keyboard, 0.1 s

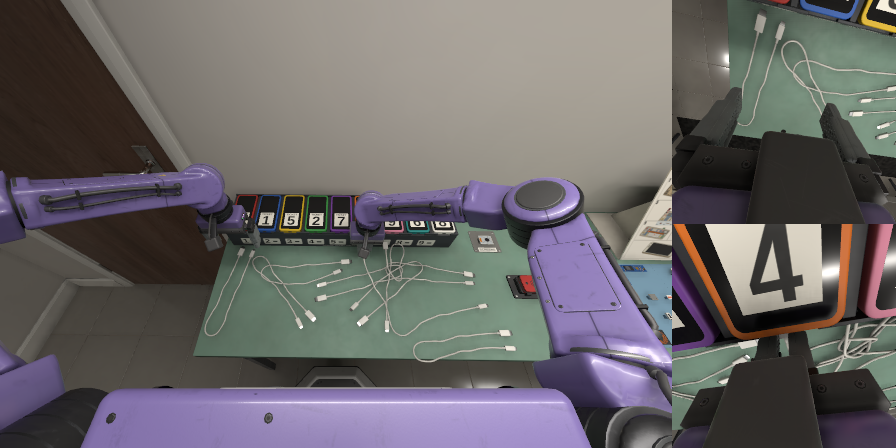R 88 703 390, 0 100 -2, 100 0 -2, 15. L -258 564 338, 0 100 0, 100 0 0, 94. Base. Head 0 55. Camera 1542, 0 82 57, 100 0 0

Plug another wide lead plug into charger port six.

R> w3 x15
